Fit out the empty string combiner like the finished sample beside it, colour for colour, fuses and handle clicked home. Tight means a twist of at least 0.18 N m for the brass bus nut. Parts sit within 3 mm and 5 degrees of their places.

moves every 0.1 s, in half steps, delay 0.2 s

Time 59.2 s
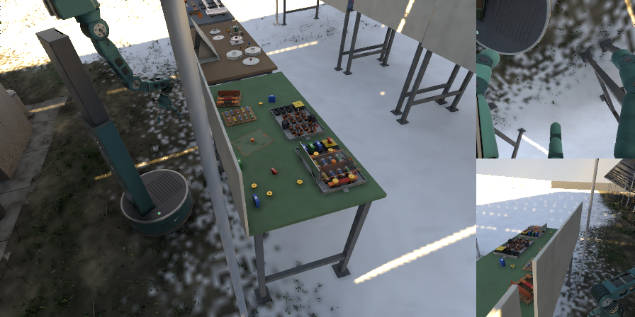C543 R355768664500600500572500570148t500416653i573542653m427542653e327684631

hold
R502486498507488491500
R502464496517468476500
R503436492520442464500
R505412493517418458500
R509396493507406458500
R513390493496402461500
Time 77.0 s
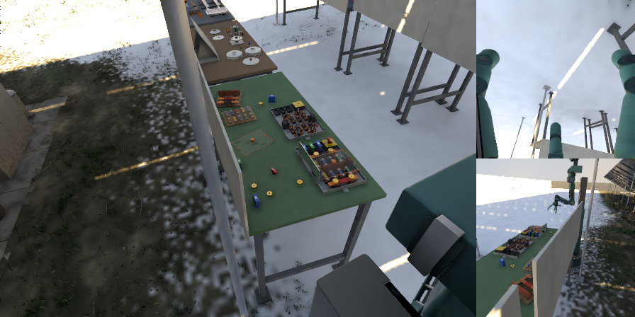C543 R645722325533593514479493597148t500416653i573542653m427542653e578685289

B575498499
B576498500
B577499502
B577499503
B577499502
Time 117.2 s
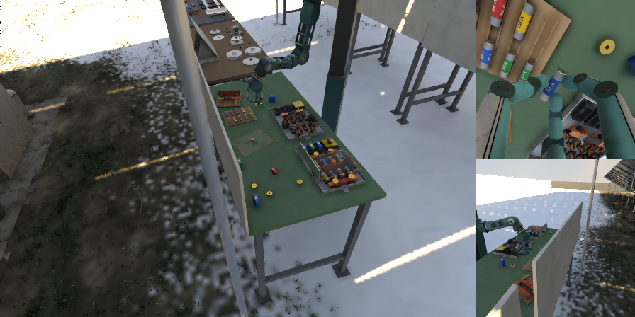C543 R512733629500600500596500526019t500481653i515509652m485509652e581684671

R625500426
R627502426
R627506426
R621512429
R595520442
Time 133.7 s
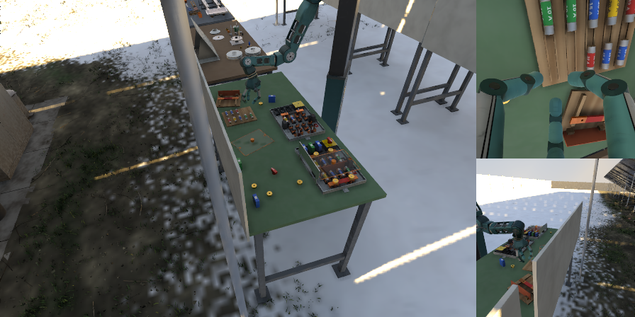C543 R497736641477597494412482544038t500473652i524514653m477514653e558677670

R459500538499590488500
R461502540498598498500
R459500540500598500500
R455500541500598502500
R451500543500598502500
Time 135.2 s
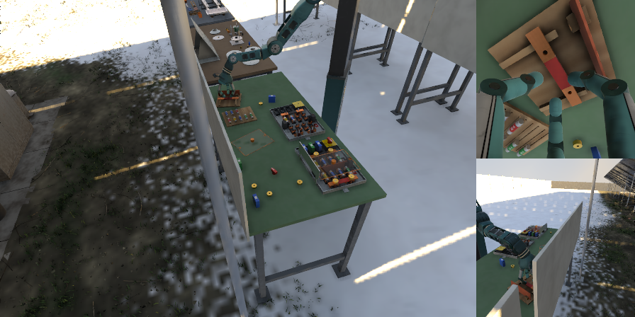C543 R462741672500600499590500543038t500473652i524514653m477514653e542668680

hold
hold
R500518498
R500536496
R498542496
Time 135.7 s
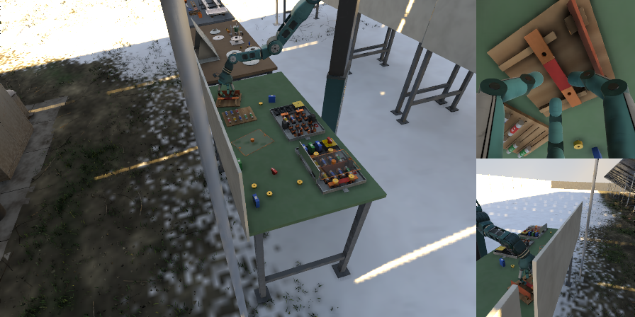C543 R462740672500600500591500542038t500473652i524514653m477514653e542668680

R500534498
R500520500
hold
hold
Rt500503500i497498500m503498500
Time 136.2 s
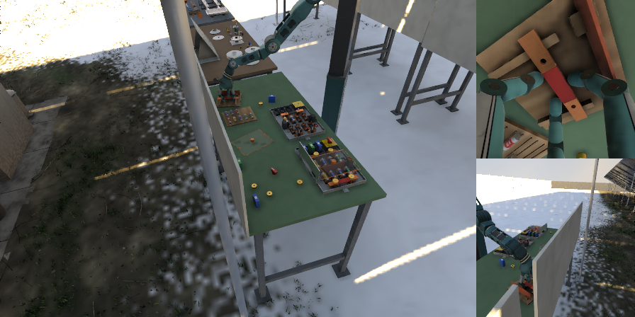C543 R462749671500600500590500543038t500473652i523514653m477514653e539665679

Rt500505500i495497500m505497500
Rt500505500
Rt500505498i493496497m507496497
R500496500500498500500t500511495i485491492m515491492
R503472494500486500500t500511495i485491492
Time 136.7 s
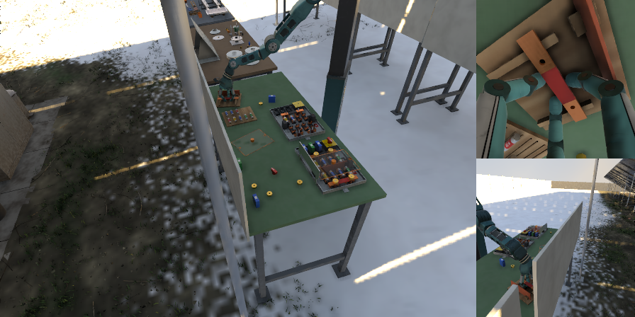C543 R462749671500600500590500543030t500477653i521512653m480512653e539665679

R510446487500468500500t500510496i484491492m513492493
R532440467500440500500t500508497i483490491
R550450449500414500500
R559468438500400500500t500504498i484491492m508495496
R555480438500398500500t500502499i487492494m505497498
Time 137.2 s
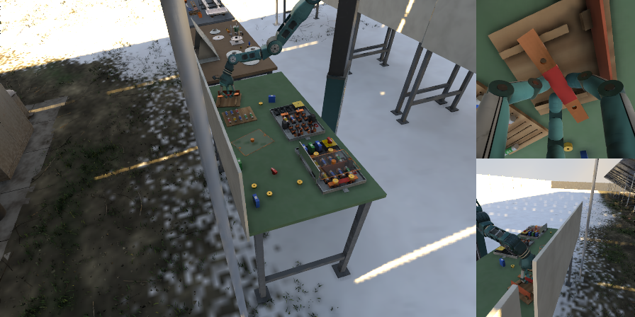C543 R465740668500600500578500562019t500484650i520512652m487507649e543669679

R553492440500398498500t500499500i489494495m502499499
R549496445500398498500t500499500i491495496m501499499
R546498447500398498500t500498501i492495497m501500500
R546496449498398498500t500500501i491495496m502499499
R546496451500396498500t500503499i488493495m505497498
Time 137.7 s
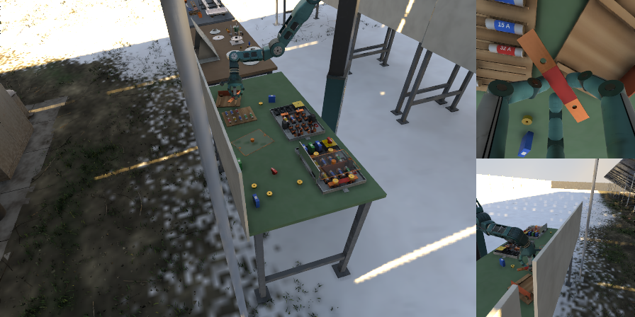C543 R479736653499600501500499600021t500483650i521512653m486508650e545670676

R543496455500400500500t500503499m505497498
R543496457500410514500t500501499i491495496m502499499
R541498458498422532500t500499500i493496497m499500500
R545500461499426548500t500498501i494497498m499501501
R544498463498422554500
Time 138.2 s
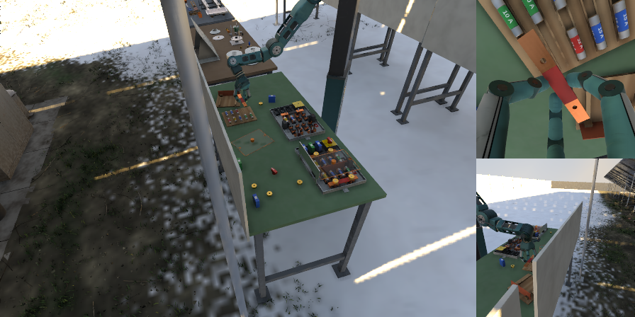C543 R490735641495600499423496563021t500483650i521512653m486508650e543667668

R542498465504416551500t500501500i492495497m502499499
R536496464511412544500t500501500m502499499
R532498465518408534500t500499500i494497498m500500499
R530500467523406527500i495497498m499501500
R528498467528404519500t500498500i496498498
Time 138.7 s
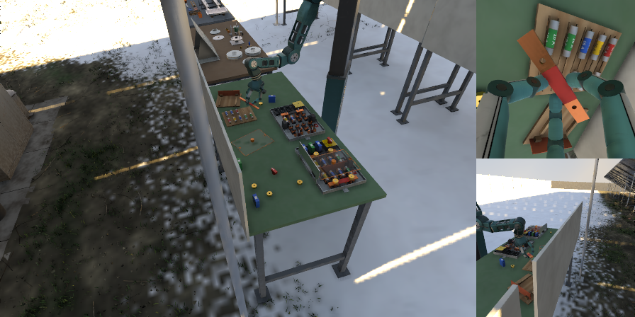C543 R500734631459590484409458497023t500481651i521512653m485509651e567680667

R530496467530404516500t500500499i495497498
R530496465535406510500t500504498i490495496m505497498
R532498465538408504500t500508497i486492493m510494495
R531496461543410497500t500513495i480488489m516491492
R533496457545410491500m515492492
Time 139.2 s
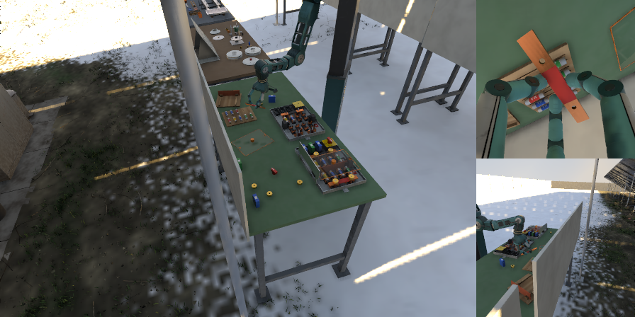C543 R506734623462588471447454429025t500479651i521512653m484509651e573682664

R536496452546414481500t500506497i482490491m510494494
R542496448547416475500t500501499i486492493m504498497
R544494447536414480500t500498501i489494495m501500500
R546496447523408489500t500497501i491495496m499501501
R548498451511404495500t500496501i493496497m498501501
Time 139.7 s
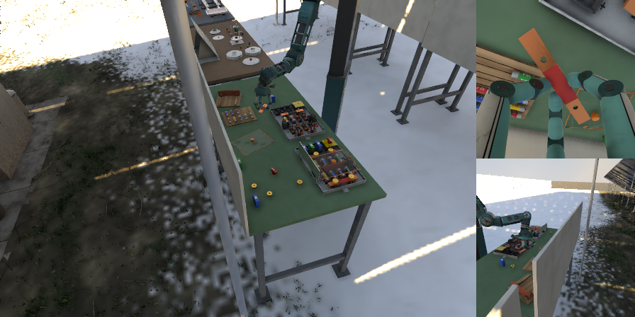C543 R516734612489599488518490402017t500486649i521512653m489506649e569676649

R552496452502400498500t500496501i494497497m497502501
R554496450500398500500t500497501i495497498
R555496444500398500500t500502500i491495496m502499499
R557496438500400500500t500507498i486492494m508495496
R560496434498404498500t500512495i479488489m515491492
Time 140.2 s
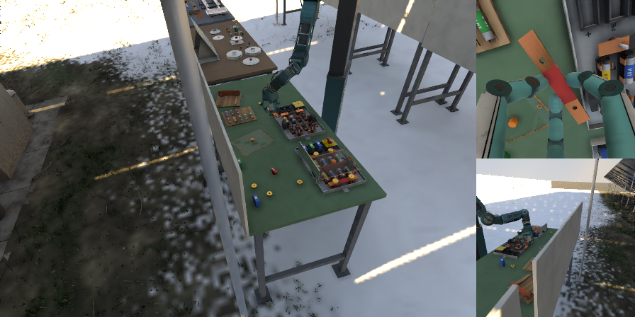C543 R530733597499600500590501457025t500480651i521512653m485509651e577678647

R555496442498422498500t500510495i481489490m512493493
R544496453498442500500t500504498i485491493m507496497
R525498473500468500500t500499500i488493495m502499499
Rt500497501i491495496m499500500
Rt500497501i493496497m498501501
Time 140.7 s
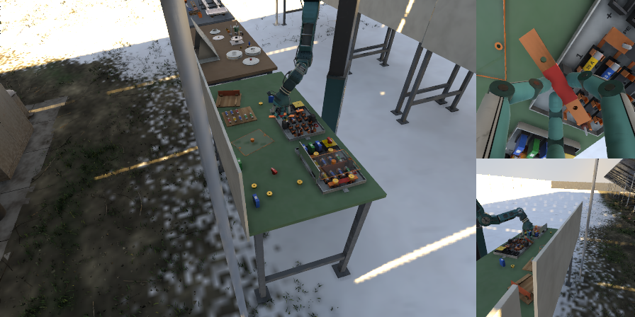C543 R544732582499600500595501530018t500485649i521512653m488507649e583679649

Rt500497501i494496497m498501501
Rt500500501i491495496m501499499 B500500501
Rt500502499i489494495m504498498 B501500508
R502498500t500505498i488493494m506497497 B504500523
Rt500503498i489494495m504498498 B508500540
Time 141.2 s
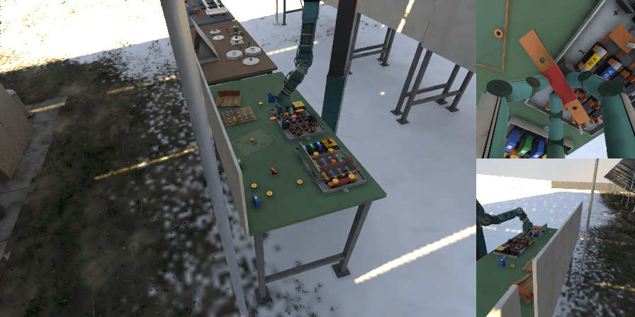C543 R545732580500600500594500535023t500481651i521512653m486508650e584679649

R502500500500498500500t500502499 B511500553
R500500500 B513501560
Rt500504499i487493494m505497498 B514501566
Rt500505498i486492493m506496497 B515501568
B514501565
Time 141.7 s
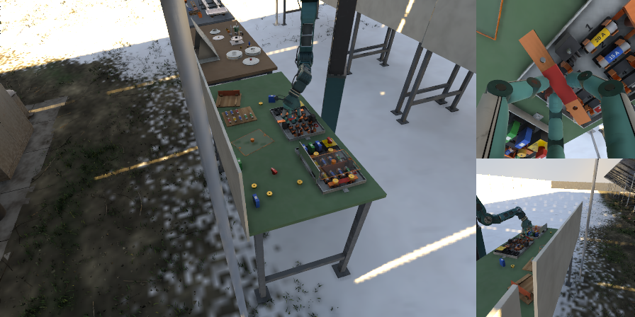C543 R556732572500600500587500550022t500482650i521512653m487508650e583679646

Rt500503499i488493495m504497498 B512501559
Rt500501500i489494496m503498499 B509500548
Ri490494496m502499499 B506500535
R500498500t500500499i491495496m501500500 B502500520
Rt500499500i493496497m499500500
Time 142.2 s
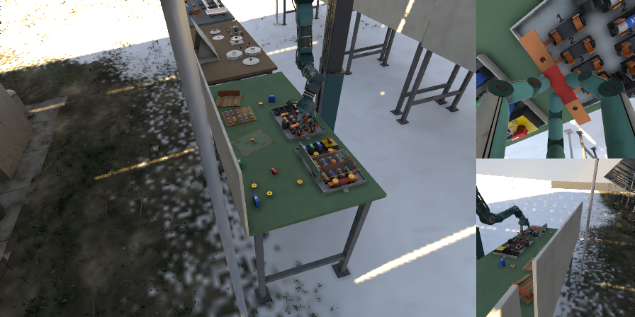C543 R573732564500600500573500568021t500482650i521512653m487508650e583679642

R498500502t500498501i494497498m498501501
R500500502t500500501i493496497m501500500
Rt500503499i489494495m504497498
Ri490494495m504498498
Rt500501499i492496497m502499499
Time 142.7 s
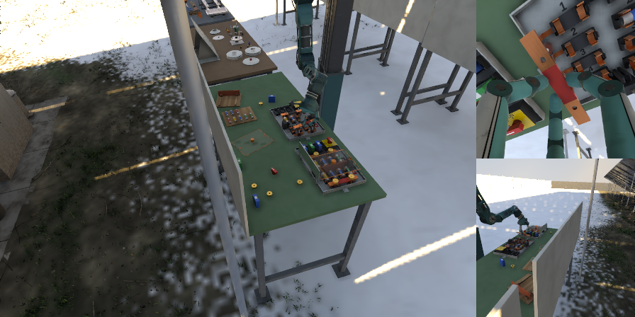C543 R576732564499600500571500570024t500480651i521512653m485509651e583679642

Rt500499500i494496497m499500500
R500498500
Rt500501500i493496497m501499500
Rt500505498i489493495m506497497
R500506500t500508497i486492493m509495495
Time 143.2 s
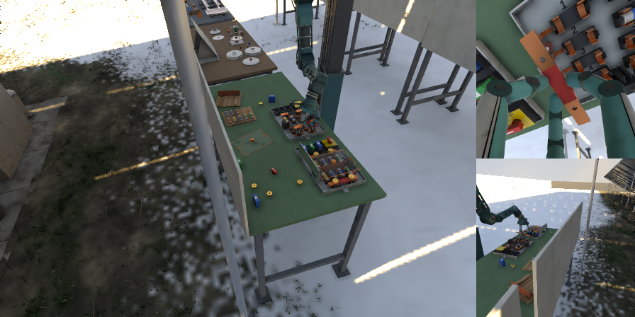C543 R576732564500600500571500571024t500480651i521512653m485509651e584679642

R498530502t500506497m508496496
R496550502500502500500t500502499i489493495m505497498
R496538502t500499500i491495496m503498499
Rm502499499
Rt500498501i493496497m502499499
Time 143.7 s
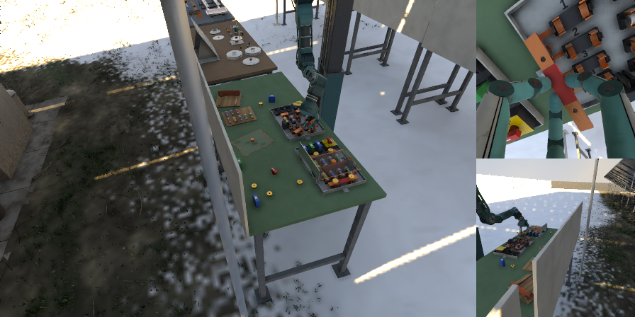C543 R576737564500600500571500570020t500484649i520511652m486508650e583679642

Rt500498501m501499499
Ri492496497m503499499
hold
Rt500501500m503498498
hold
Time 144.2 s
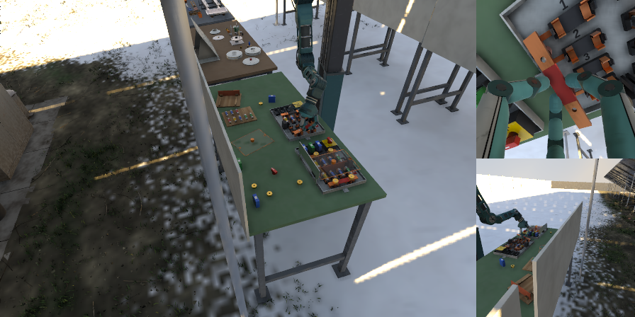C543 R575739564500600500572500570022t500482650i520512653m485509651e583679642

R496482504500504500500
R491456507500512500500t500499500m502499499
R471448527500536500500i493496497
R441460556502568502500t500495502i504502502m494503503
R423478576504590502500t500496502
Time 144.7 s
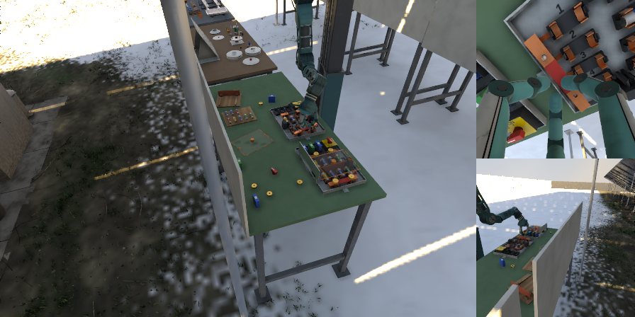C543 R574733565500600500576501565016t500482650i514508650m487508650e583680642

R419490575506598503500
R424498570506600503500
R430500563508600503500
R432502563496594504500
R432502567477586507500
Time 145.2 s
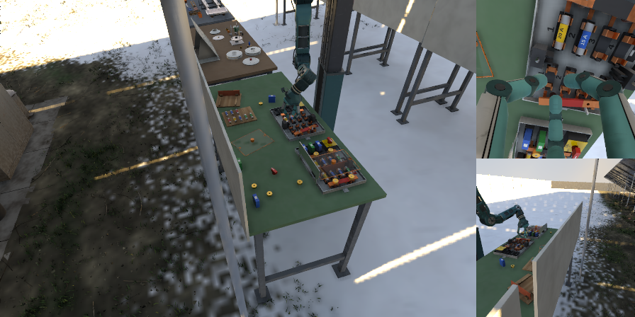C543 R555729583499600503599501490027t500478652i519511652m481511652e579681645

R431502573463582508500
R436500571455580507500
R440500564454580501500
R448502554452582497500
R452502547455584491500
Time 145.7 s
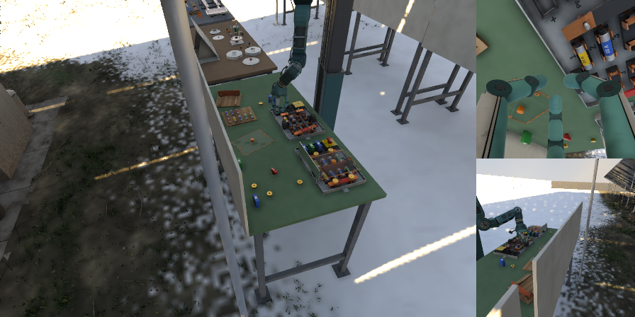C543 R538729599490597478565490425027t500478652i519511652m481511652e576684657

R457502541455584487500
R461502540458584483500
R463502538458584479500
R466500536461586475500
R466500532463586474500
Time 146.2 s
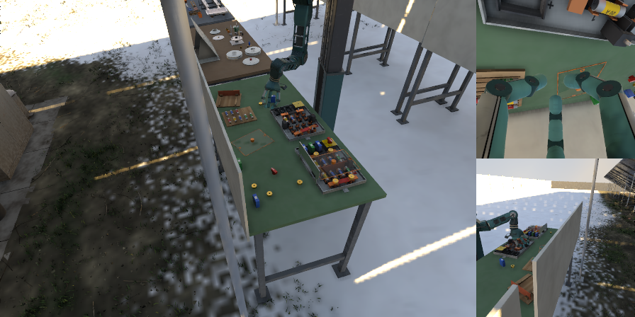C543 R526729610473585454496451413027t500478652i519511652m481511652e579686672

R466502530465586470500
R467500528468586466500
R466500530472584463500
R466500532474584459500
R462500534477584455500
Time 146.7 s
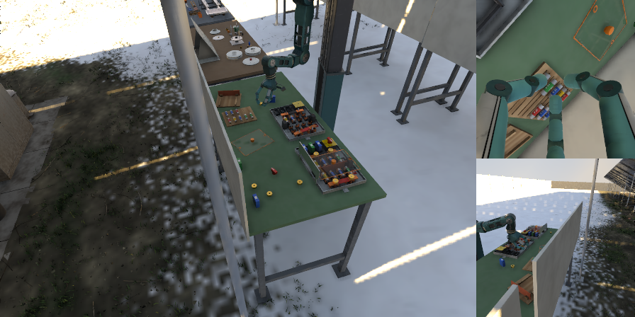C543 R517729619458579455429441462027t500478652i519511652m481511652e582686675

R460500534479582453500
R458498537481580452500
R453498541484578448500
R446498546488578446500
R438500551492576445500
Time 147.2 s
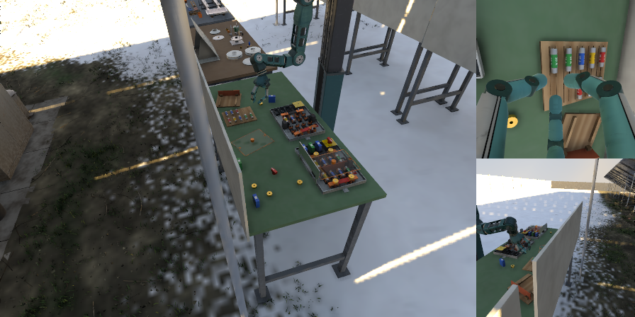C543 R507729628465588468409476535027t500478652i519511652m481511652e575686672

R435500557496578449500
R433500561499580460500
R437500559499586476500
R441500556499594492500
R448500554498598502500
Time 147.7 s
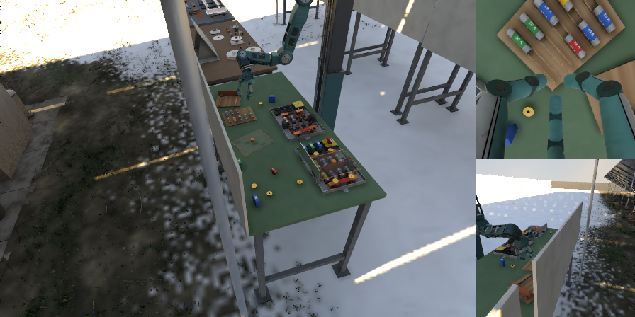C543 R491729643487597480453512587027t500478652i519511652m481511652e557682673

R445500556499598506500
R439504559501600506500
R431508561501600506500
R431524561501598506500
R431544561503596506500
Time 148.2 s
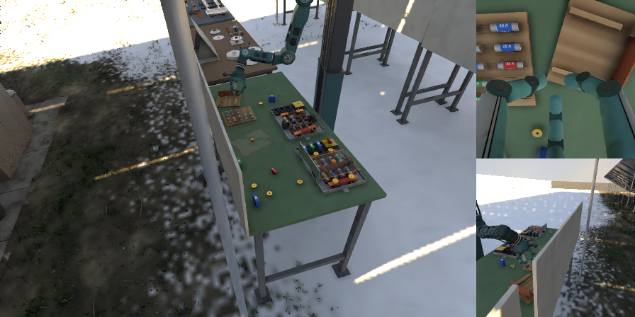C543 R476730658475597495537514592027t500478652i519511653m481511652e562684675

R446558548505582507500
R467562528505564507500
R487548511506538505500
R498522502504516504500
hold
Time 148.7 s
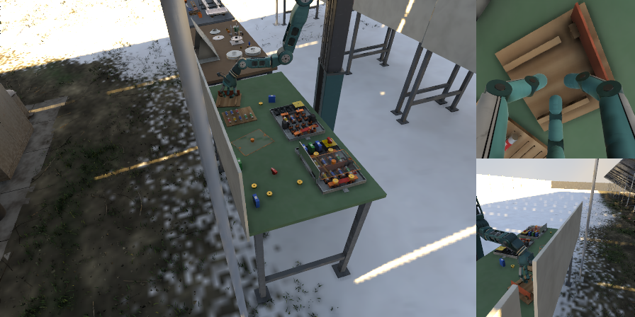C543 R462743671476596515588515545027t500478652i519511653m481511652e558683673

R502500498
hold
R500506500
R500514500
R500522500
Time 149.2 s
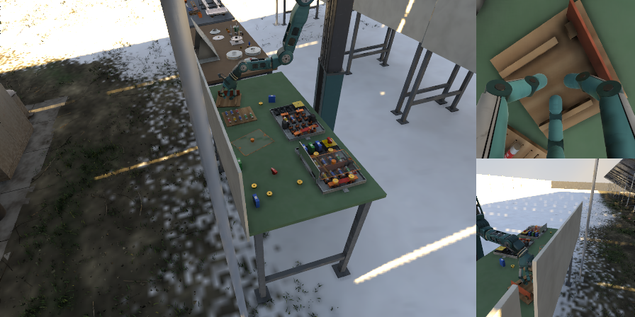C543 R462744671475596516589516542027t500478652i519511653m481511652e557683673

R500522500
R500516500
R500508500
hold
hold
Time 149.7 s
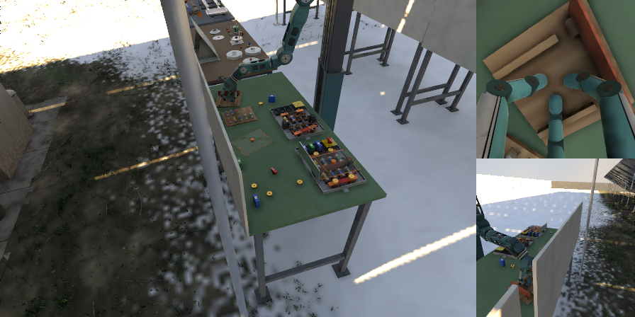C543 R462748671475595516589516542026t500478652i519511653m482511652e557682673

Rt500496500i503502500m495503501
Rt500495500i505503500m492504501
Rm492505502
Rt500498500m491505502
Rm491505503
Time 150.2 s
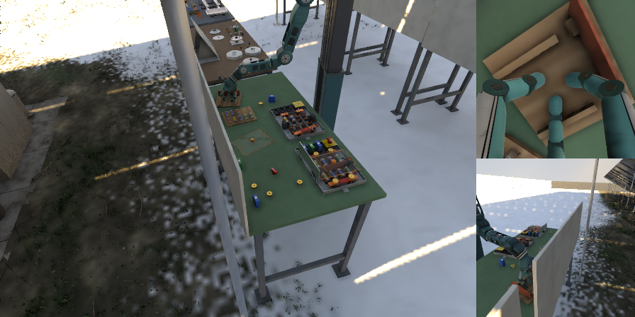C543 R462748671475595517589516542032t500474652i522513652m481511651e557682673

Rm491505503
Rm491505503
Rm490506504
R504500498500498498500
R504482498498492496500m489506504
R504462502497480494500m490506503
R501448512495458487500m497502501
R499448524494434481500m505497499
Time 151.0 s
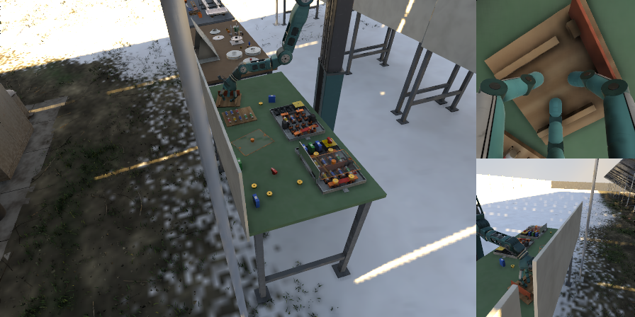C543 R462746671476596516588515544040t500473652i524514653m474515654e557682673

R498458536492420479500m507496498
R497474546495416477500
R498488552499418476500
R500496552503424476500
R501500546504438482500
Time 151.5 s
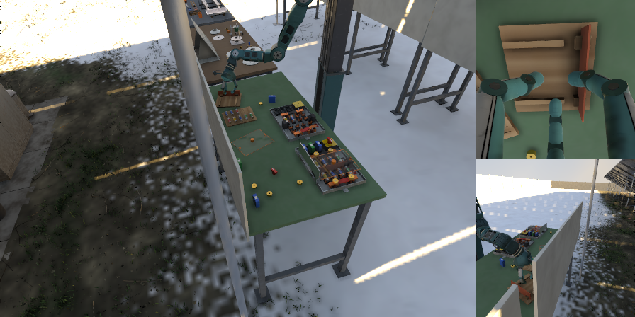C543 R463736676484599502559508580039t500473652i524514653m474515653e545678680

R502500536503456488500
R502500520503478492500
R501500508
hold
R500500500500500500500
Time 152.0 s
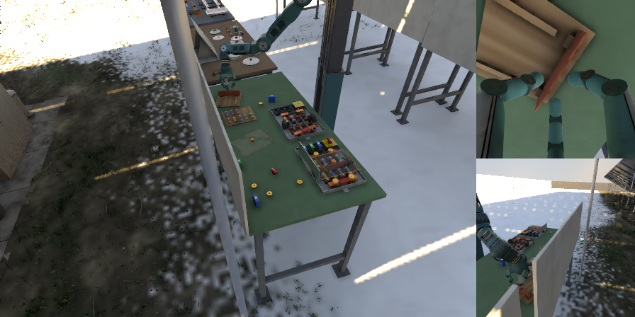C543 R463736687500600500509500600038t500473652i524514653m476514653e527665688

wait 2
Rt500503500i497498500m503498500
Rt500505500i495497500m505497500
hold
Rt500505500i495497500m505497500
Rt500503499i495497498m505497498
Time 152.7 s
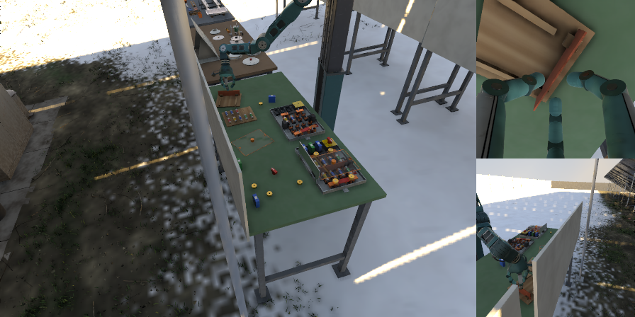C543 R463736688501600500508500600033t500476652i521512653m478513653e527665689

Rt500510496i487492494m513492494
Rt500502499i496498498m504498498
Rt500507497i491495495m510494495
Rt500496502i506504503m494503503
hold
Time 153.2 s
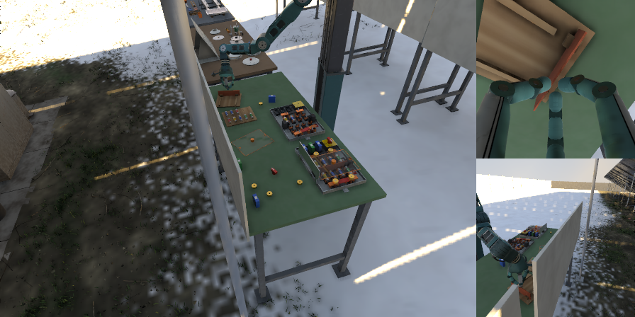C543 R463736688501600500508500600010t500485650i510506649m489506649e527665689

R500504500t500495503
R502518500
R502532500
R502536500
R500530500502500502500
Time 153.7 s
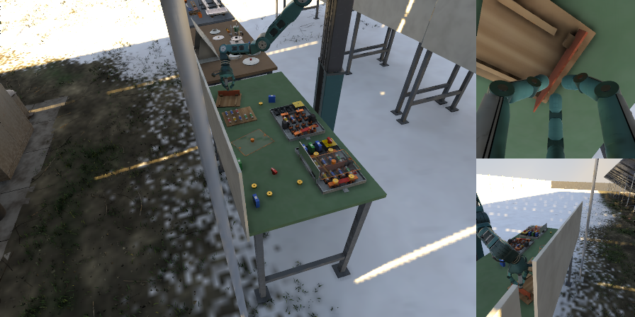C543 R463737688500600500508500600021t500481652i516509652m484509652e527665689

R500518500
hold
hold
Rt500501500
Rt500505500i497498501m503498501
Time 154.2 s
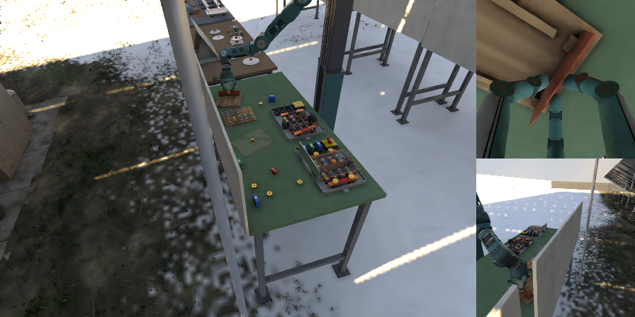C543 R463743688500600500508500600021t500481653i516509652m484509652e525664689

Rt500505500
Rt500505500i496498500m504498500
Rt500505500i495497500m505497500
Rt500505500i495497500m505497500
Rt500505500i495497500m505497500
Rt500501499i499499499m506497499
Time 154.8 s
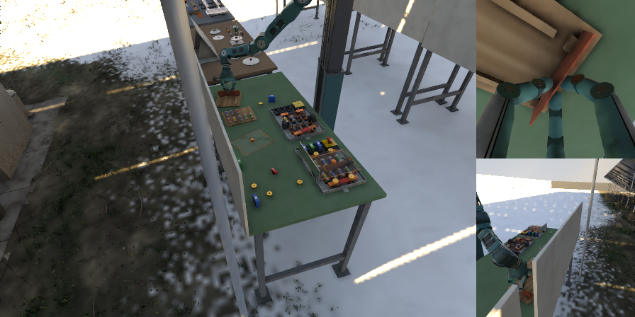C543 R463743688500600501508500600011t500487653i512507653m488507653e525664689

Rt500500499m506496499
Rt500506498i494497497m505497497
Rt500511495i488493494m511494493
Rt500516492i483490490m516491488
hold
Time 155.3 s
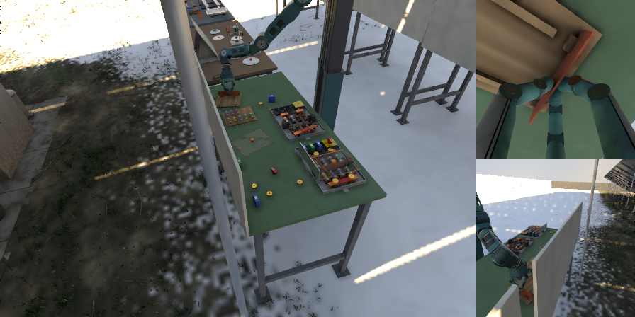C543 R463743688500600501508499600004t500488653i509505652m492504654e525664689

R500484500t500516492i486492491
R500458500
R518444484
R545444459500498500500t500515492i485492490
R572456434500494498500
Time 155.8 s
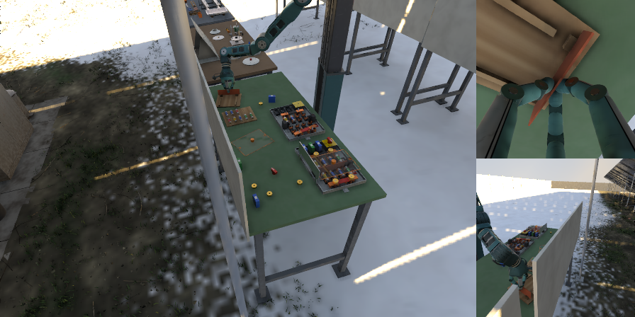C543 R463740688500600500508500600000t500489653i506504651m494504652e527665688

R588472417500492498500
R599486409498492498500
R603496405498492500500
R601498407500490500500
R601498407500490500500
